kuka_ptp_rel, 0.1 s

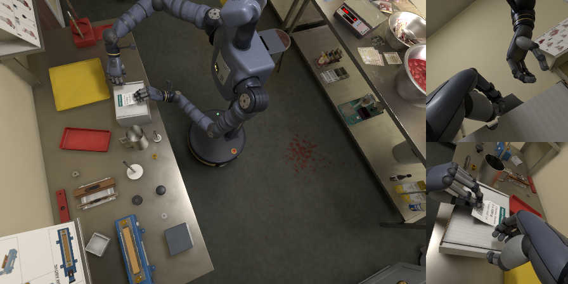R joints 81 52 -87 83 -72 60 142, 577 -230 1019, -8 -2 -100, 44 90 -5, 28, tips 15 25 124, 21 68 125, 4 68 125, -13 69 121, -27 70 109. L joints 21 -1 -68 79 -97 -61 105, 539 -129 997, 96 -14 -26, -26 4 -97, 0, tips 15 -41 123, 20 -50 125, 5 -52 125, -12 -45 120, -28 -49 109. Torso joints 776. Base. Camera 493 570 2062, -22 -27 -94, -92 36 11

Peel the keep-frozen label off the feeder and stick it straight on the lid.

R: PTP_REL {A1 -0.01, A2 -0.03, A3 0.00, A4 -0.06, A5 0.02, A6 0.01, A7 -0.03}
L: PTP_REL {A1 -0.07, A2 0.00, A3 -0.14, A4 -0.28, A5 -0.19, A6 -0.19, A7 0.33}
L: SET_index({index_x -0.6, index_y 1.1, index_z -0.4})
